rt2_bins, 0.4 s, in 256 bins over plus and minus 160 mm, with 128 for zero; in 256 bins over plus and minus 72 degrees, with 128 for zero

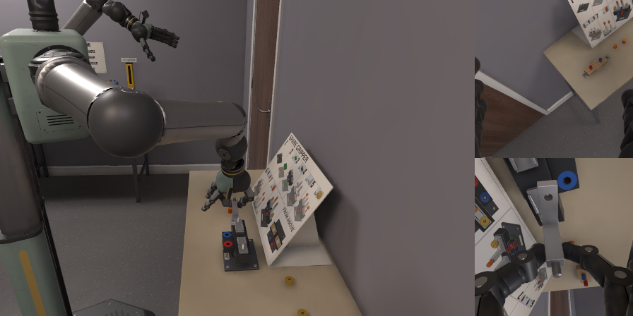R 449 -344 163, 23 30 -93, -83 56 -2, 8, tips 0 -14 143, 23 86 142, 0 12 145, -23 82 143. L 448 307 528, 61 -56 -56, -79 -48 -38, 126, tips 0 76 145, 23 -74 147, 0 -74 147, -23 -74 147. Camera 76 -1026 657, 44 80 -41, 88 -47 3

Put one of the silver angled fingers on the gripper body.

0 124 85 112 139 129 149 255 128 128 128 128 127 128 128 128 128 128 125 130 128 127 128 128 128 128 0 128 128 128 128 128 128 128 128 128 128 128 128
